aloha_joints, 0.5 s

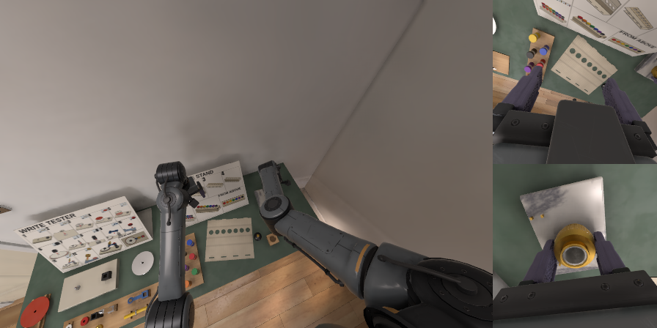R joints 49 -12 80 47 60 -27 173, 494 -374 880, 0 0 -100, -96 29 0, 55. L joints 34 -13 -21 76 4 -112 21, 561 14 1157, 0 0 -100, 0 -100 0, 94. Torso joints 670. Base. Camera 221 -38 1793, 48 -30 -82, -54 -84 0
[0.590, -0.231, -0.372, 1.333, 0.066, -1.962, 0.373, 1.00, 0.861, -0.209, 1.403, 0.822, 1.053, -0.478, 3.017, 0.59, 0.670, 0.000, 0.000, 0.000]

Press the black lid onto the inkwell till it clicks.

[0.590, -0.231, -0.372, 1.334, 0.066, -1.963, 0.373, 1.00, 0.863, -0.209, 1.408, 0.823, 1.053, -0.475, 3.030, 0.73, 0.670, 0.000, 0.000, 0.000]
